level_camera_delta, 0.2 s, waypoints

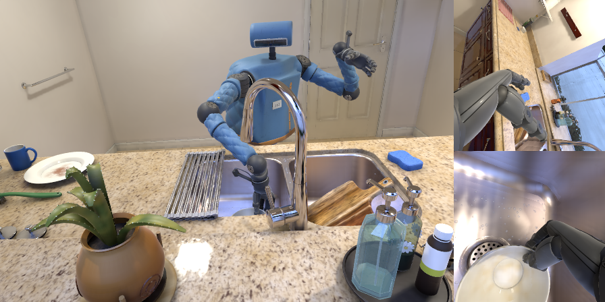R 63 747 919, -23 84 -50, 54 53 65, 1, tips 17 39 123, 24 56 126, 6 55 125, -13 50 120. L 565 281 1343, -40 3 -91, -85 -38 36, 96, tips 17 13 122, 29 -106 124, 6 -107 125, -18 -107 121. Camera 792, -4 44 90, 100 8 0

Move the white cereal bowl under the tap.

R500500500500500500508t500494500i501506499m500506499r500504499 L500500500500500500500
